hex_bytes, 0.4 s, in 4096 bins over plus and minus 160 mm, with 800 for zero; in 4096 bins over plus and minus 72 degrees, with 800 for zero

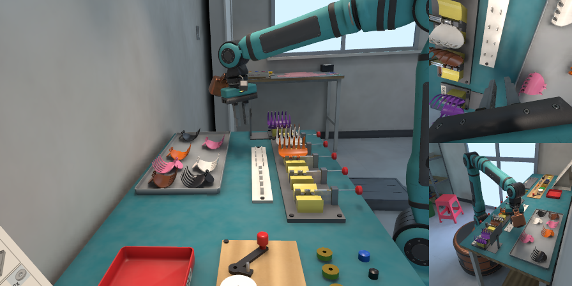R 80 265 1096, 8 100 1, -93 8 -37, 19. Camera 365, -2 29 96, 100 5 0

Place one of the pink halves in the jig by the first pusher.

6779E18F27217FFA45D35
